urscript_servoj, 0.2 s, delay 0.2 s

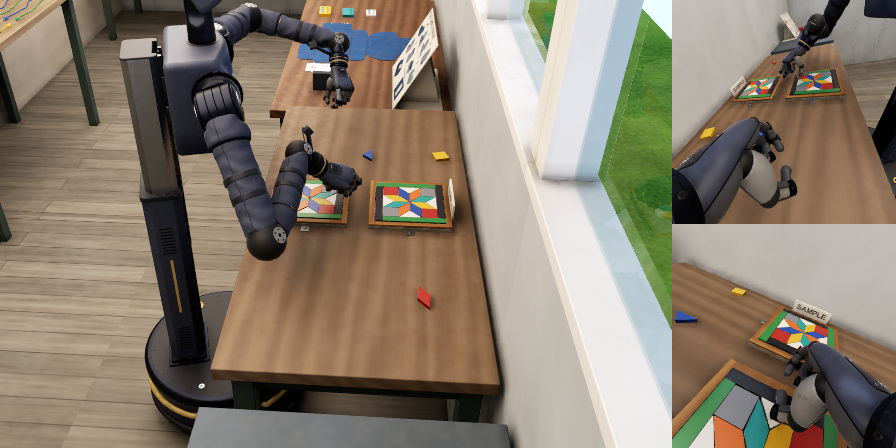R joints 14 44 -53 138 0 -79 86, 398 -110 47, 15 33 -93, 97 -22 7, 12, tips 18 28 106, 18 65 108, 7 43 68, -10 42 59, -22 41 53. L joints 77 67 -92 88 133 -74 -61, 440 301 112, -36 -15 -92, -24 97 -6, 12, tips 17 -28 107, 18 -66 108, 6 -43 74, -10 -40 66, -21 -39 59. Torso joints 732. Base. Camera 44 -1705 1095, 17 80 -58, 98 -20 0
servoj([0.2436, 0.7671, -0.9173, 2.4088, 0.0071, -1.3849, 1.5061]) # right
rq_move(224) # right
set_thumb([0.018, 0.028, 0.106]) # right
set_index([0.018, 0.065, 0.108]) # right
set_middle([0.007, 0.043, 0.068]) # right
set_ring([-0.010, 0.042, 0.059]) # right
set_little([-0.022, 0.041, 0.053]) # right
servoj([1.3468, 1.1766, -1.6015, 1.5328, 2.3164, -1.2886, -1.0647]) # left
rq_move(224) # left
set_thumb([0.017, -0.028, 0.107]) # left
set_index([0.018, -0.066, 0.108]) # left
set_middle([0.006, -0.043, 0.074]) # left
set_ring([-0.010, -0.040, 0.066]) # left
set_little([-0.021, -0.039, 0.059]) # left
set_torso([0.732])
set_base([0.000, 0.000, 0.0000])

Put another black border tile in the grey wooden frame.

servoj([0.3985, 1.0561, -0.7834, 2.3160, 0.4884, -1.0425, 1.2790]) # right
rq_move(226) # right
set_thumb([0.018, 0.028, 0.107]) # right
set_middle([0.007, 0.043, 0.073]) # right
set_ring([-0.010, 0.039, 0.063]) # right
set_little([-0.021, 0.040, 0.058]) # right
servoj([1.3453, 1.1767, -1.6019, 1.5322, 2.3165, -1.2876, -1.0668]) # left
rq_move(225) # left
set_index([0.017, -0.066, 0.108]) # left
set_torso([0.733])
